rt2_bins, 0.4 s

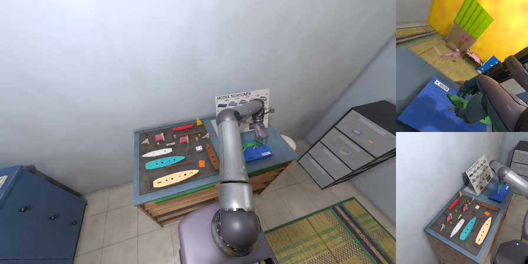R 455 -394 110, -5 2 -100, -100 0 5, 21, tips 14 28 124, 24 62 125, 6 65 125, -10 43 56, -22 42 51. Base. Head -16 47. Camera 37 130 811, 64 -19 -74, -27 -96 0

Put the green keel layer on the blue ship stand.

0 128 128 126 128 128 128 239 128 128 128 128 128 128 128 128 128 128 128 128 128 128 128 128 128 128 128 128
